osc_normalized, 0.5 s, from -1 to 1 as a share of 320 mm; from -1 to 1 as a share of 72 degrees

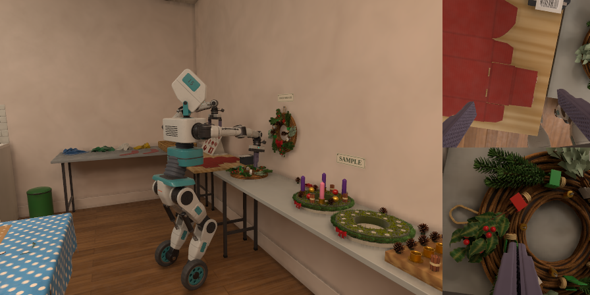R 593 -193 58, -19 -9 -98, -96 24 17, 2. L 484 194 317, 0 0 -100, 0 -100 0, 128. Base. Camera -1055 -1729 535, 63 76 -14, 77 -64 -2

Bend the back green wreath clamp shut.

[0.003, -0.004, 0.010, 0.003, -0.009, 0.004, 0.79, 0.000, 0.000, 0.000, 0.000, 0.000, 0.000, -1.00, 0.000, 0.000, 0.000]
